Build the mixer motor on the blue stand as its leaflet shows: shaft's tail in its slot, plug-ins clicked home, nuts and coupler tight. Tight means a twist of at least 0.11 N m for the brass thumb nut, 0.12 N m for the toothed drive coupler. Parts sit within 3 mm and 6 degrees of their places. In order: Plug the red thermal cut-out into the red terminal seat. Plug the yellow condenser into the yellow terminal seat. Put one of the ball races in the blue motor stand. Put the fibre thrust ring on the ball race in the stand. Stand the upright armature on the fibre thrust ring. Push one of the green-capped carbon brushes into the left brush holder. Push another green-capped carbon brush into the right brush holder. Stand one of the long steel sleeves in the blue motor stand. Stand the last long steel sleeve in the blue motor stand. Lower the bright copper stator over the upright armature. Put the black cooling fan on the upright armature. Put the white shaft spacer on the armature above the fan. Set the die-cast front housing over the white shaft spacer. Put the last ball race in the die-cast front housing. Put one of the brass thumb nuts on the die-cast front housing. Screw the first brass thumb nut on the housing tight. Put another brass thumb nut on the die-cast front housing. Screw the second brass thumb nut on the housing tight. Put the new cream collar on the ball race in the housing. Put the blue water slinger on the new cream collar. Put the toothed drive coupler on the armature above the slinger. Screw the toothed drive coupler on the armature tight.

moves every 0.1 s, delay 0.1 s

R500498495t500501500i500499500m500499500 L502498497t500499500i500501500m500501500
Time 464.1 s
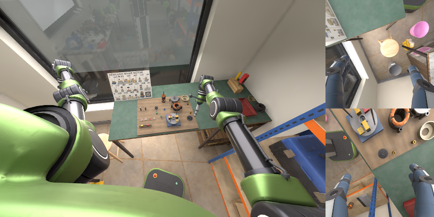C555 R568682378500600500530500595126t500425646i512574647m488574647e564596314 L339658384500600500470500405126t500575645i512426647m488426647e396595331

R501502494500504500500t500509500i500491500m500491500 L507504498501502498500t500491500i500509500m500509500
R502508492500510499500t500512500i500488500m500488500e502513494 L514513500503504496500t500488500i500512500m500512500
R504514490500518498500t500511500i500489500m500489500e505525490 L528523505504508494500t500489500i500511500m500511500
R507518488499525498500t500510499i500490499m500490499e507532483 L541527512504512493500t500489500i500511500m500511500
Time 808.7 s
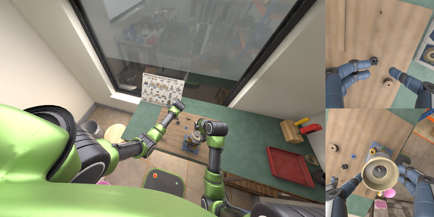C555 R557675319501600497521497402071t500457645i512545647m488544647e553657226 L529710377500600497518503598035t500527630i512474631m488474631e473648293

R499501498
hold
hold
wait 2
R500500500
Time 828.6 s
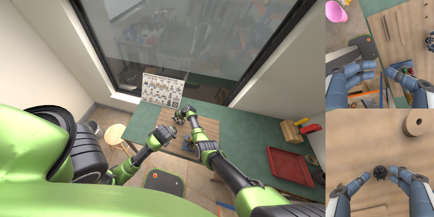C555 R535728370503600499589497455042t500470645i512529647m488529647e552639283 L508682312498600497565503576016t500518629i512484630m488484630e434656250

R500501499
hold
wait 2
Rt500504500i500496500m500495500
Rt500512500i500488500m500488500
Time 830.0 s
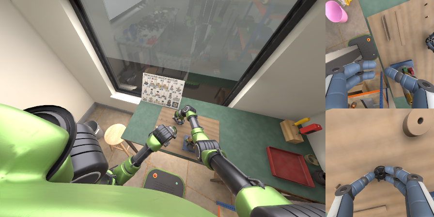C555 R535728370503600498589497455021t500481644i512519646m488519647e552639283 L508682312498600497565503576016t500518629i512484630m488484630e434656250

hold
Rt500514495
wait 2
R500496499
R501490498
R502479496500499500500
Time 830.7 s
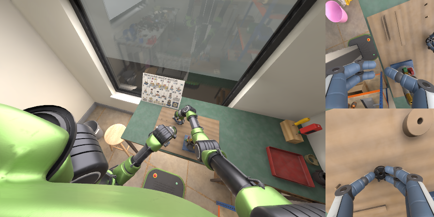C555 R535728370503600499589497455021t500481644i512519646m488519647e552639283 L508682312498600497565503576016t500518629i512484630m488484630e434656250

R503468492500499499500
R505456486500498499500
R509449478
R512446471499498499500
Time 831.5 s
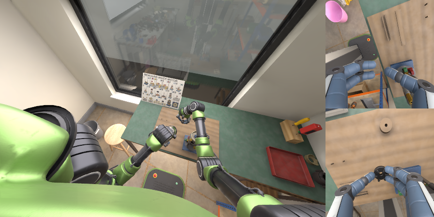C555 R541698357505600499591495459021t500481644i512519646m488519647e554649265 L508682312498600497565503576016t500518629i512484630m488484630e434656250

R518452458498498498500
R519454457498498499500
R520456455499498499500
R521459453499498499500
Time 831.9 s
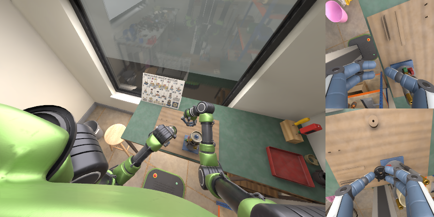C555 R547682343506600498592494461021t500481644i512519646m488519647e555653256 L508682312498600497565503576016t500518629i512484630m488484630e434656250

R521464451500497498500
R521474451501498497500
R519486455502498497500
R514501467499499499500
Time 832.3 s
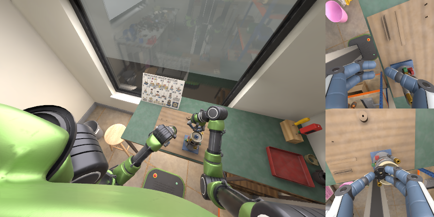C555 R554670326509600500593492463021t500481644i512519646m488519647e556655247 L508682312498600497565503576016t500518629i512484630m488484630e434656250

R508511480496499501500
R504512491
hold
R500503499
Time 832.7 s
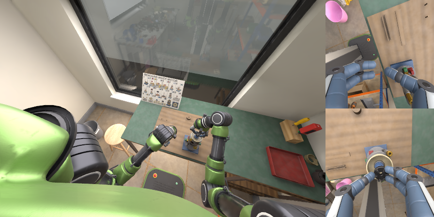C555 R557673320508600498593492464021t500481644i512519646m488519647e556656240 L508682312498600497565503576016t500518629i512484630m488484630e434656250

hold
hold
hold
hold
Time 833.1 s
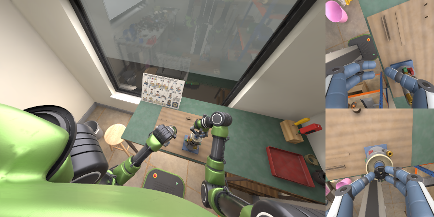C555 R557673319508600497593491465021t500481644i512519646m488519647e556656240 L508682312498600497565503576016t500518629i512484630m488484630e434656250

R499505500499500499500
R499510500498500499500
R499511500
R500509499
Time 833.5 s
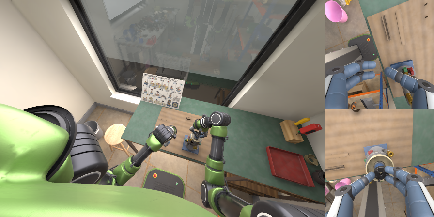C555 R557675320509600496593490465021t500481644i512519646m488519647e555656240 L508682312498600497565503576016t500518629i512484630m488484630e434656250

R500506499t500513496i500486495m500485495
R500504499
hold
hold
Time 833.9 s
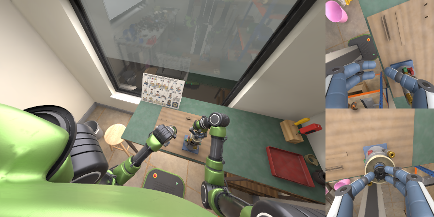C555 R557678320509599495593490465021t500480645i512518646m488519647e555657239 L508682312498600497565503576016t500518629i512484630m488484630e434656250

hold
R499500499
hold
hold
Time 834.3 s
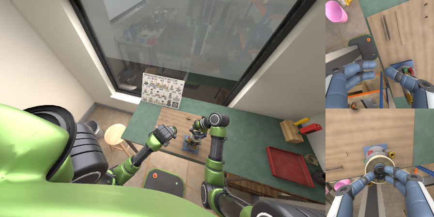C555 R557678320509599495593490465021t500480645i512518646m488518647e555657239 L508682312498600497565503576016t500518629i512484630m488484630e434656250

R500500499500509500500
R501500500500519500500
R501500500500530500500
R501500500500536500500
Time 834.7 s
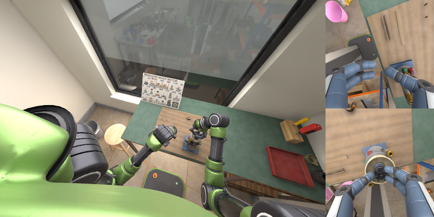C555 R557678320508599494587490453021t500480645i512518646m488518647e555657238 L508682312498600497565503576016t500518629i512484630m488484630e434656250

R501500500500541500500
R501500500501543500500
R501500500501543500500
R501500499501541500500
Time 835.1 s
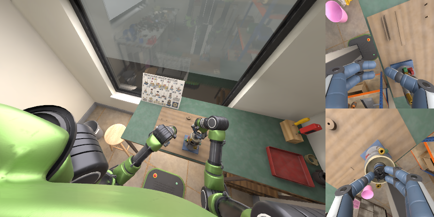C555 R558678320504599490555490417021t500480645i512518646m488518647e554657234 L508682312498600497565503576016t500518629i512484630m488484630e434656250

R501500499501537500500
R501500499501531500500
R501500499501520500500
R500500499
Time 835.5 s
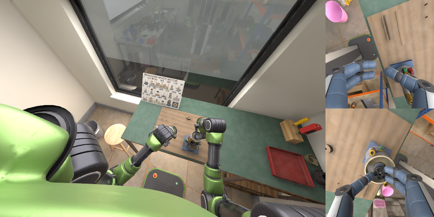C555 R558678320499599490516490402021t500480645i512518646m488518647e554657231 L508682312498600497565503576016t500518629i512484630m488484630e434656250

R500500499500503499500
hold
hold
hold
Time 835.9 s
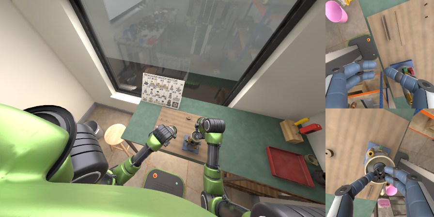C555 R558678320500599490511490401021t500480645i512518646m488518647e554657231 L508682312498600497565503576016t500518629i512484630m488484630e434656250

hold
Rt500510497i500491497m500490497
Rt500503499i500497499m500497499
Rt500499500i500501500m500501500
Rt500498500i500502500m500502500
Rt500497500i500503500m500504500
Rt500496500i500505500m500506500
Rt500490500i500510500m500512500
R499499499t500492500i500509500m500509500
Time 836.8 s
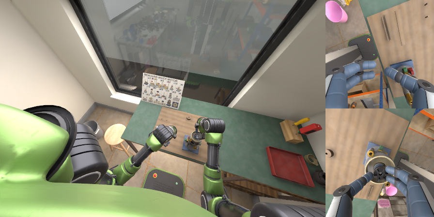C555 R558678320500599490511490401029t500476645i512522647m488522647e554657230 L508682312498600497565503576016t500518629i512484630m488484630e434656250

hold
hold
hold
hold
hold
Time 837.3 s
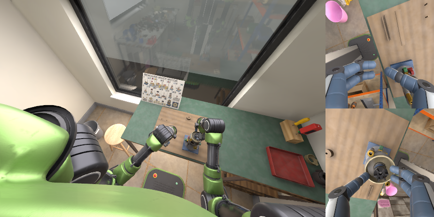C555 R558678320500600490511490401046t500468645i512531647m488531647e554657230 L508682312498600497565503576016t500518629i512484630m488484630e434656250

hold
R500500499500497500500
R502500500499487499500
R504501501497475498500
R506501502496467497500
R504500500496464497500
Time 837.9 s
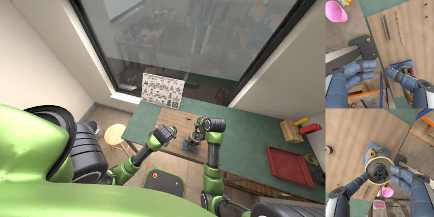C555 R559678321502599489524489404046t500468645i512531647m488531647e554657232 L508682312498600497565503576016t500518629i512484630m488484630e434656250

R493500492498464498500
R485500483499464499500
R488500473499464500500
R500500471499464500500
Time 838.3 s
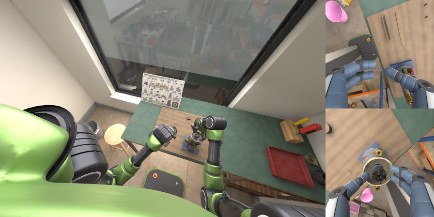C555 R558679318510599488562484423046t500468645i512531647m488531647e554657233 L508682312498600497565503576016t500518629i512484630m488484630e434656250

R511500481500464501500
R514501494500470501500
R508501506500493501500
R500501511499519500500
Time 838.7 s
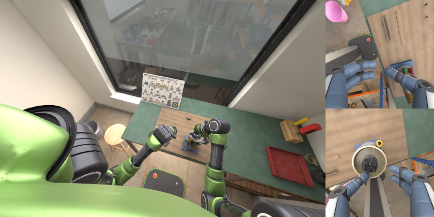C555 R560679312514599494588484455046t500468645i512531647m488531647e554657231 L508682312498600498565503576016t500518629i512484630m488484630e434656251

R497500513499537500500
R500500513500545499500
R507500509501547499500
R512500503501548499500t500503500
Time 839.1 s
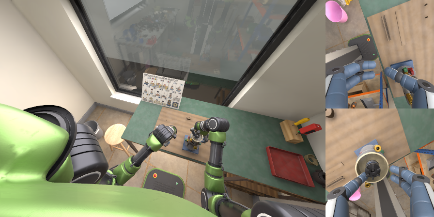C555 R560679316511599488570484431049t500465645i512531647m488531647e555657233 L508682312498600497565503576016t500518629i512484630m488484630e435656250

R514500494501547500500t500504500
R514500490501541500500t500506500
R512499496501517500500
R508498506500491499500t500507500
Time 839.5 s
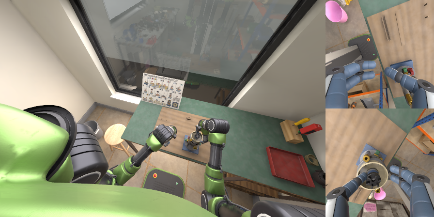C555 R563679315504599485525484404050t500464646i512531647m488531647e554657229 L508682312498600497565503576016t500518629i512484630m488484630e434656250

R495498515500473499500t500506500
R482498516500466499500t500502500
R473499504500464500500t500498500
R474499489500463500500
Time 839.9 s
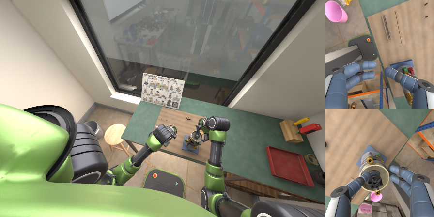C555 R563679320507599486543484411043t500471646i512531647m488531647e554657235 L508682312498600498565503576016t500518629i512484630m488484630e434656251

R486499475500463501500t500497500
R499500471500464501500
R511501480500464501500
R514502493500470501500
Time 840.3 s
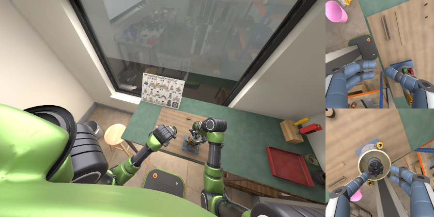C555 R557679314513599490577484438046t500468646i512531647m488531647e554657231 L508682312498600497565503576016t500518629i512484630m488484630e434656250

R508501506500494500500
R500501512500520500500
R497500513500538500500
R500499513500545500500
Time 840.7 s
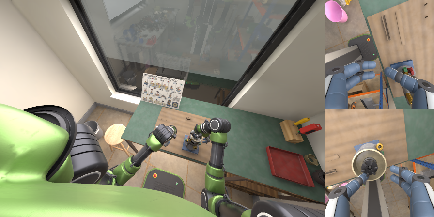C555 R560679314514599492585484450047t500467646i512531647m488531647e554657232 L508682312498600497565503576016t500518629i512484630m488484630e434656250

R507500508500547500500t500503499
R512500503501547500500t500504499
R514500494501547499500t500505499
R513499490501541499500t500506499
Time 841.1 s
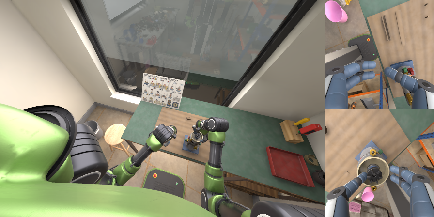C555 R561679317507599486548484414050t500464646i512531647m488531647e554657232 L508682312498600497565503576016t500518629i512484630m488484630e435656250

R512499496500517499500t500507499
R508498506500491500500t500507499
R495498515500472500500t500506500
R482498516500465500500t500501500
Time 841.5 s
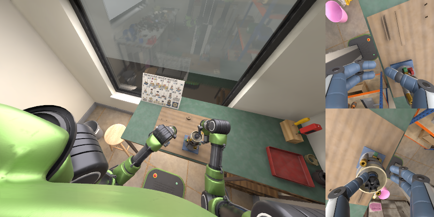C555 R565679316504599485524484404045t500469645i512531647m488531647e554657231 L508682312498600498565503576016t500518629i512484630m488484630e434656250

R473499504500464500500t500498501
R474499489500464500500t500497501
R486499475501464500500t500497500
R499500471501464500500
